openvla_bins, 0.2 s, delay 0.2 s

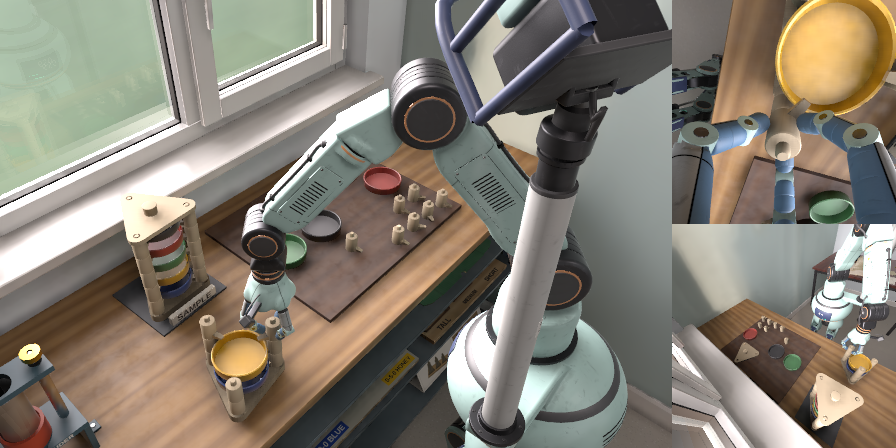R -125 202 1134, -2 75 66, -63 -52 58, 29, tips 0 -23 146, 19 11 146, -19 11 146. Base. Camera 1041, 2 -75 -66

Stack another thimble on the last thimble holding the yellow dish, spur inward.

136 109 124 128 125 126 73 128 129 129 127 128 128 129 128 129 128 128 128
